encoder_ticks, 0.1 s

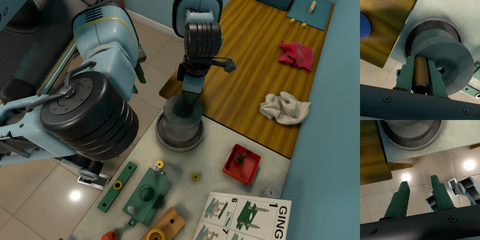R joints 146 -5 -94 114 -84 89 -45, 340 68 151, 29 -10 -95, -29 -96 1, 37. L joints 135 22 -90 96 100 -92 74, 510 60 161, 1 0 -100, -1 -100 0, 20. Torso joints 299. Base. Camera 512 -309 665, -3 48 -87, 98 20 8
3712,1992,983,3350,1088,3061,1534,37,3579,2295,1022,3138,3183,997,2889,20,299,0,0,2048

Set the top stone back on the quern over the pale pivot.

3713,1991,983,3352,1088,3061,1536,37,3567,2299,1022,3142,3178,1008,2889,0,300,0,0,2048
